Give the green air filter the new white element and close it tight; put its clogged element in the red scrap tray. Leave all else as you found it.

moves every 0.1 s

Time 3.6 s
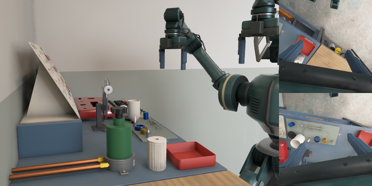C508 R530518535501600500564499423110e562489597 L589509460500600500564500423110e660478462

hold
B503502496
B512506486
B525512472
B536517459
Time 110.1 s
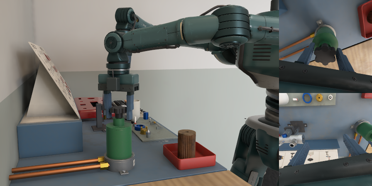C508 R478521505491600495550501414088e521482572 L481548446500600501597500474056e550486415

L500499500500447500500
L500499500500447500500e499494502
L500500500500447500500
L500500500500447500500
L500500500500448500500
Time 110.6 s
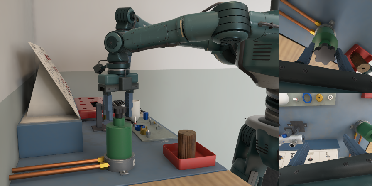C508 R478521505491600495550501414088e521482572 L481547446500600501573499568056e550484415

L500500500499448500500
L500500500500447500500
L500500500500447500500
L500500500500447500500
L500500500500447500500
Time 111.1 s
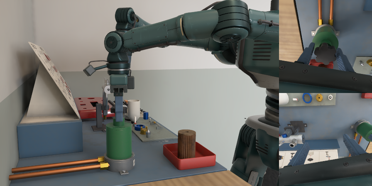C508 R478521505491600496550501414088e521482572 L481548446500600501481499598056e550483415

L500500500500448500500
L500500500500448500500
L500500500500447500500e500494503
L500500500500447500500
L500499500500447500500
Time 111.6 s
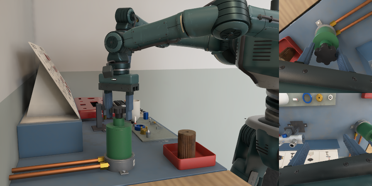C508 R478521505491600496550501414088e521482572 L481548445500600501411499546056e550480416

L500500500500447500500
L500500500500447500500
L500500500500447499500
L500500500500447500500
L500500500500451500500
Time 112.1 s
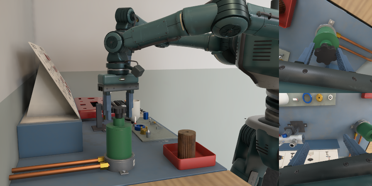C508 R478521505491600495550501414088e521482572 L481548446500600501414500449056e550479418

L500499500500470500500
L500500500500490500500
hold
L500500500500500500477
hold
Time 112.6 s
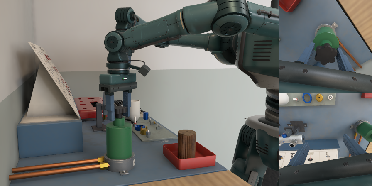C508 R478521505491600496550501414088e521482572 L481547446500600500438500422054e550478418

hold
hold
hold
hold
L500500500500522500500
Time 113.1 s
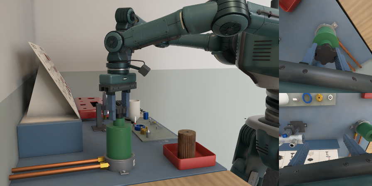C508 R478521505491600496550501414088e521482572 L481547445500600500435500424044e550478418

L501500500500543500500
L501500500500550500500
L501501501500551500500
L501501501500551500500
L501501501500550500500
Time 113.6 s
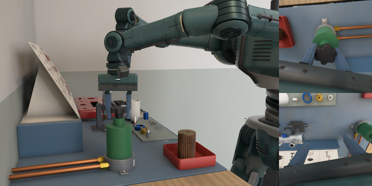C508 R478521505491600496550501414088e521482572 L481547445499600500400499509044e550480416

L501501500500550500500
L501501500500551500500
L501501500500551500500
L501501500500550500500e500499500
L501501500500550500500
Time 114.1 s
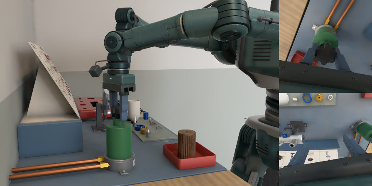C508 R478521505491600496550501414088e521482572 L481547445500600501442499582044e550481416

L501501500500551500500
L501501500500551500500
L501501500500551500500
L501501500500550500500
L501501500500550500500
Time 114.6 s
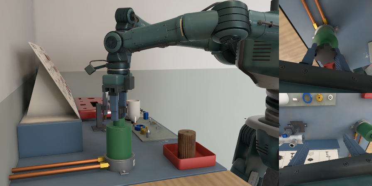C508 R478521505491600495550501414088e521482572 L481547446500600501534499594044e550483415

L501501500500551500500
L501501500500551500500
L501501500500551500500
L501501500500550500500
L501501500500550500500
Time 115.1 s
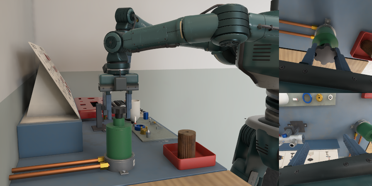C508 R478521505491600495550501414088e521482572 L481547446500600501599500516044e550485415

L501501500500550500500
L501501500500546500500
L501501500500541500500
L501501500500535500500
L501501500500529500500
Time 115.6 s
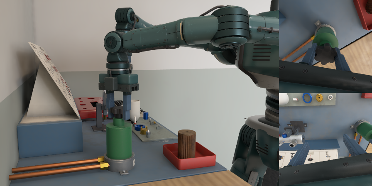C508 R478521505491600495550501414088e521482572 L481547446500600500585500448044e550486415

L501501500500522500500
L501501500500516500500
L501501500500510500500
hold
hold
L500500500500500500500
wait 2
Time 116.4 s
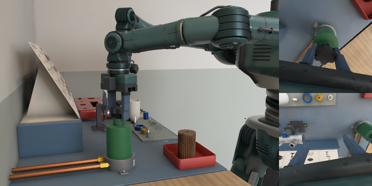C508 R478521505491600496550501414088e521482572 L481547446499600500572501430044e550486414

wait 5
L500500500500500500514
hold
hold
hold
hold
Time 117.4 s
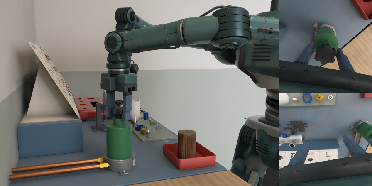C508 R478521505491600495550501414088e521482572 L481547446499600500572501430058e550486414

L500493500500502500500
L501483500500503499500
L501470499
L502459496
L507459486
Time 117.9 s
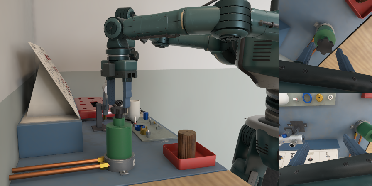C508 R478521506491600495550501414088e521482572 L482535445500600500570500428058e551480414

L514466473
L519475464501500500500
L521481460
L518486465
L513490474
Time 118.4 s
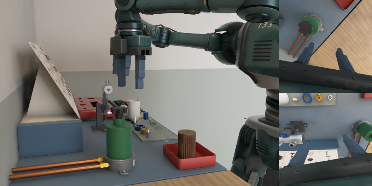C508 R478521505491600495550501414088e521482572 L491522427499600501570501428058e560473395

L508494485
hold
hold
hold
hold
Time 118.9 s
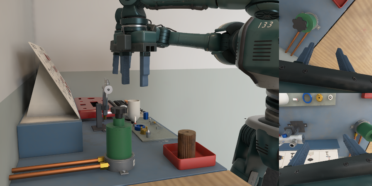C508 R478521506491600495550501414088e521482572 L493520423500600501570501428058e562472392

hold
hold
hold
hold
hold
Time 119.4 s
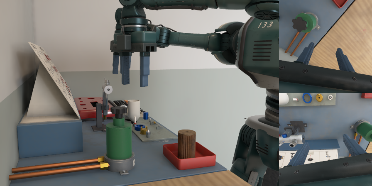C508 R478521505491600495550501414088e521482572 L493520423500600501570501428058e562472392

hold
hold
hold
hold
hold
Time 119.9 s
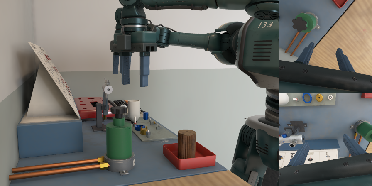C508 R478521505491600496550501414088e521482572 L493520423500600501570501428058e562472392

done
